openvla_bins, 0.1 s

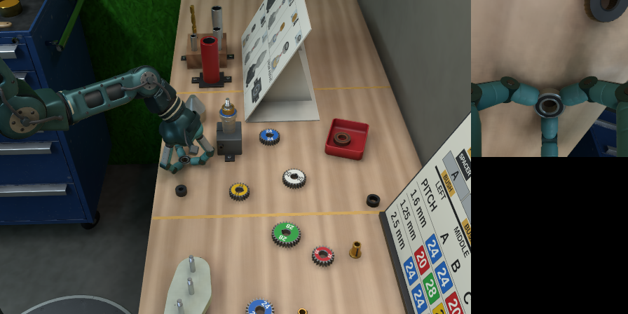R -120 17 1244, 3 73 68, -99 -7 11, 24, tips 0 -21 134, 18 10 134, -18 10 134. Base. Camera 858, -3 -73 -68

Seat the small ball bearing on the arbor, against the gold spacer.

128 122 122 128 128 128 17 128 128 128 128 128 128 128 128 128 128 128 128
